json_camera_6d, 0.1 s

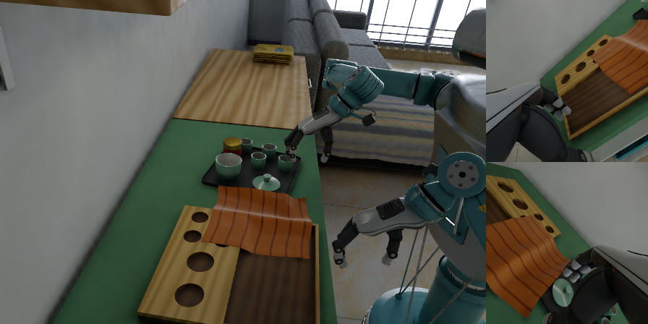R 168 -13 1021, -6 85 53, -100 -5 -3, 65, tips 15 7 124, 21 86 126, 4 87 125. L 218 171 711, -5 85 53, 100 4 3, 64, tips 15 -7 124, 21 -86 126, 4 -87 125. Base. Camera 659, 6 -85 -52
{"right": {"position": [0.168, -0.013, 1.021], "rotation": [0.003, 0.529, -0.849, -0.998, -0.048, -0.033], "gripper": 0.065, "thumb": [0.015, 0.007, 0.124], "index": [0.021, 0.086, 0.126], "middle": [0.004, 0.087, 0.125]}, "left": {"position": [0.218, 0.171, 0.711], "rotation": [-0.004, -0.527, 0.850, 0.999, 0.043, 0.031], "gripper": 0.064, "thumb": [0.015, -0.007, 0.124], "index": [0.021, -0.086, 0.126], "middle": [0.004, -0.087, 0.125]}, "base": [0.000, 0.000, 0.000]}

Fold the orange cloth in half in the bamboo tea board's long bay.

{"right": {"position": [0.141, -0.009, 1.021], "rotation": [-0.023, 0.527, -0.849, -0.998, -0.062, -0.011], "gripper": 0.065, "thumb": [0.015, 0.008, 0.124], "index": [0.021, 0.086, 0.125], "middle": [0.004, 0.086, 0.125]}, "left": {"position": [0.178, 0.149, 0.742], "rotation": [0.022, -0.525, 0.851, 0.998, 0.064, 0.013], "gripper": 0.065, "thumb": [0.015, -0.008, 0.124], "index": [0.021, -0.085, 0.126], "middle": [0.004, -0.086, 0.125]}, "base": [0.000, 0.000, 0.000]}
